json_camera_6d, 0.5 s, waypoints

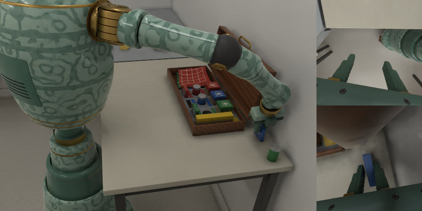R 391 90 1114, 3 63 77, 98 -16 9, 20. L -356 -300 1387, -1 82 57, -4 57 -82, 60. Base. Camera 1537, 1 -83 -56
{"right": {"position": [0.391, 0.090, 1.114], "rotation": [-0.176, -0.758, 0.628, 0.984, -0.155, 0.088], "gripper": 0.020}, "left": {"position": [-0.356, -0.300, 1.387], "rotation": [0.999, 0.031, -0.022, -0.036, 0.566, -0.824], "gripper": 0.060}, "base": [0.000, 0.000, 0.000]}

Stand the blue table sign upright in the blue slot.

{"right": {"position": [0.390, 0.082, 1.104], "rotation": [-0.176, -0.758, 0.628, 0.984, -0.156, 0.088], "gripper": 0.000}, "left": {"position": [-0.356, -0.300, 1.387], "rotation": [0.999, 0.031, -0.023, -0.036, 0.566, -0.824], "gripper": 0.060}, "base": [0.000, 0.000, 0.000]}
